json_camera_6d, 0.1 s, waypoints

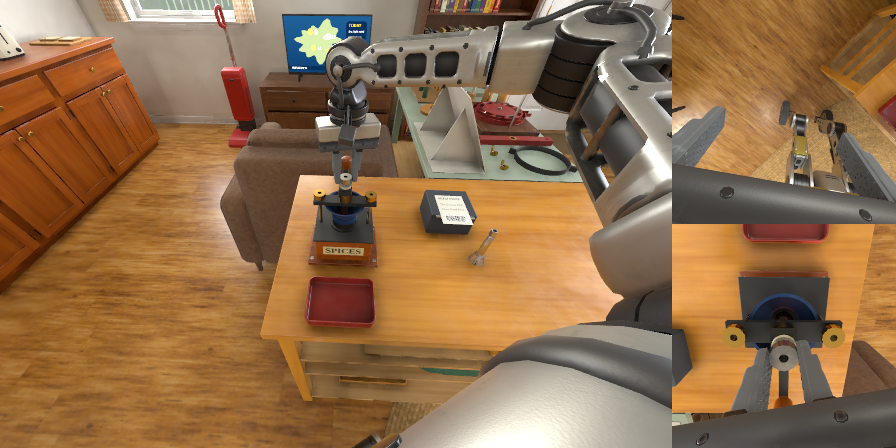R 21 -102 545, 0 70 71, -98 13 -13, 26. L -426 -5 177, 0 70 72, 89 -32 31, 110. Base. Head -27 46. Camera 550, 0 -70 -72
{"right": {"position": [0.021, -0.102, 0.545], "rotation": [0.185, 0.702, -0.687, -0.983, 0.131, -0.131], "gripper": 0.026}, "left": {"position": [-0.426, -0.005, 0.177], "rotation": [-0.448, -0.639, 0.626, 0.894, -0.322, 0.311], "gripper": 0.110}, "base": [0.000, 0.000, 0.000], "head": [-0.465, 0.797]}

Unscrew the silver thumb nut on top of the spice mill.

{"right": {"position": [0.021, -0.101, 0.546], "rotation": [0.551, 0.596, -0.584, -0.835, 0.393, -0.386], "gripper": 0.031}, "left": {"position": [-0.426, -0.005, 0.177], "rotation": [-0.448, -0.639, 0.625, 0.894, -0.322, 0.311], "gripper": 0.110}, "base": [0.000, 0.000, -0.001], "head": [-0.461, 0.796]}
